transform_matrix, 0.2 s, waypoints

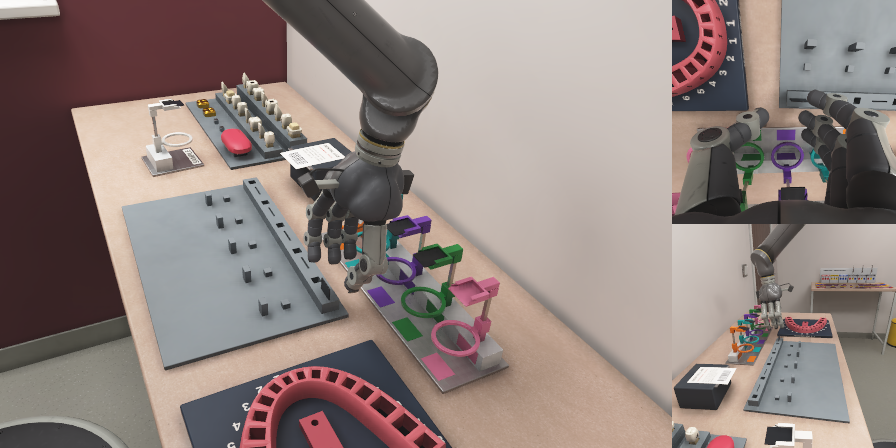R 679 123 965, -18 -6 -98, -51 86 4, 40, tips 0 -33 176, 30 39 178, 0 31 179, -30 38 178. Base. Camera 722 -516 1463, -8 83 -56, 99 12 4
matrix: -0.840 -0.513 -0.176 0.679 -0.512 0.857 -0.056 0.123 0.180 0.043 -0.983 0.965; gripper: 0.040; thumb: 0.000 -0.033 0.176; index: 0.030 0.039 0.178; middle: 0.000 0.031 0.179; ring: -0.030 0.038 0.178
base: 0.000 0.000 0.000

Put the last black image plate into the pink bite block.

matrix: -0.826 -0.511 -0.239 0.657 -0.504 0.859 -0.091 0.140 0.251 0.045 -0.967 0.948; index: 0.030 0.038 0.178; middle: 0.000 0.030 0.178
